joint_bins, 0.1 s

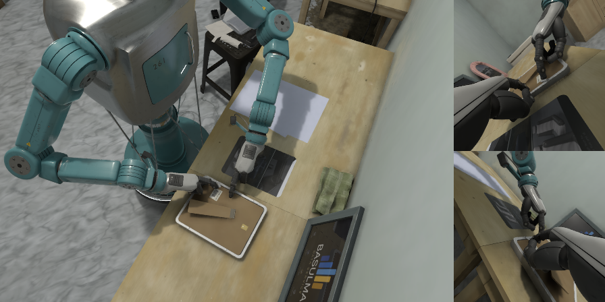R joints -15 42 -5 128 40 -38 -7, 396 -227 2, 26 16 -95, 80 51 31, 0, tips 33 78 94, 27 107 122, 6 40 64. L joints 71 13 -93 80 67 -22 -5, 485 -120 -1, 8 -29 -95, -28 91 -30, 0, tips 33 -78 94, 28 -111 121, 6 -40 64. Torso joints 235. Camera 683 -482 942, -27 40 -88, 83 56 -1

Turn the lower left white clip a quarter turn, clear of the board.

130 126 127 128 126 126 129 0 128 128 128 128 128 128 128 128 128 128 128 128 128 128 128 128 0 128 128 128 128 128 128 128 128 128 128
